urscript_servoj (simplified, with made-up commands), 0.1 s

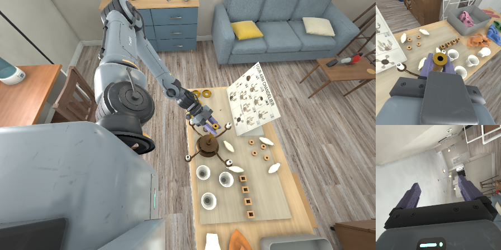R joints -20 138 -18 126 57 -50 26, 579 -395 1482, 98 -5 18, 18 24 -95, 94. L joints 51 102 -113 126 19 14 52, 328 339 1093, 66 -59 -47, -66 -75 0, 28. Torso joints 611. Base. Head 85 63. Camera 165 62 1723, 4 44 -89, 100 -9 0
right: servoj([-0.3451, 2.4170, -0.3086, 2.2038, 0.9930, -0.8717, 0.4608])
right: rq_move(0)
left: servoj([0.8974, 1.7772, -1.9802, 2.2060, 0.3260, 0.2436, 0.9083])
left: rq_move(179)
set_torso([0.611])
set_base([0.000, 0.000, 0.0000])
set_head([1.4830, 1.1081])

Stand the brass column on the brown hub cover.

left: servoj([0.8899, 1.7573, -1.9977, 2.1920, 0.3581, 0.2404, 0.8892])
left: rq_move(255)
set_base([0.000, 0.000, 0.0001])
set_head([1.4814, 1.1082])
